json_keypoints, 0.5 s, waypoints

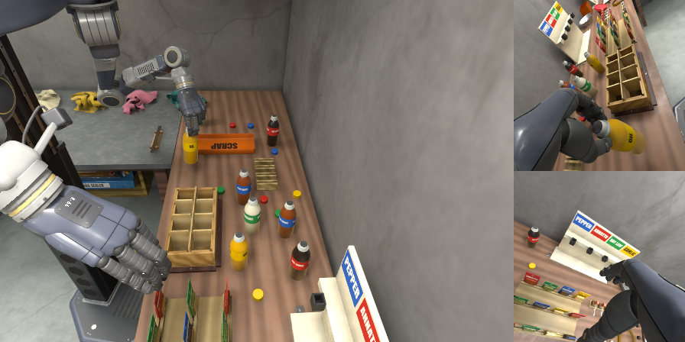R 430 -411 450, 0 0 -100, 100 0 0, 96, tips 15 -12 123, 21 106 124, 4 106 125, -13 107 122, -28 104 102. L 307 224 236, 0 0 -100, -57 82 0, 21, tips 16 -28 124, 23 -64 125, 6 -63 125, -10 -43 56, -22 -41 51. Base. Camera 636 -624 834, -8 75 -66, 99 14 4
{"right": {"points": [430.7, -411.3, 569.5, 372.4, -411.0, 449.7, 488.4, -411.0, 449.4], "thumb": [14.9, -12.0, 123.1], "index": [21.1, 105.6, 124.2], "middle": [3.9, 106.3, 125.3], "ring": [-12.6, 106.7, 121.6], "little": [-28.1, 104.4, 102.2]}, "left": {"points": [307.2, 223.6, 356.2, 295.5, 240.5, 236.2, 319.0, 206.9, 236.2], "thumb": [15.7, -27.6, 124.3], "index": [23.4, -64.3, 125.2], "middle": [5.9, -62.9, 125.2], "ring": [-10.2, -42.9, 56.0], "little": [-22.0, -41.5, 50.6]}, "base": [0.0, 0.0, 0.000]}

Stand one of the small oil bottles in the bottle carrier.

{"right": {"points": [430.6, -411.1, 569.3, 372.4, -410.8, 449.5, 488.4, -410.8, 449.2]}, "left": {"points": [317.4, 134.8, 358.6, 309.9, 145.5, 238.6, 325.3, 123.8, 238.6], "thumb": [16.5, -40.5, 121.0], "index": [22.4, -57.8, 123.3], "middle": [6.0, -56.8, 122.8], "ring": [-10.4, -43.1, 55.8], "little": [-21.7, -41.5, 50.5]}, "base": [-0.3, -0.1, 0.000]}
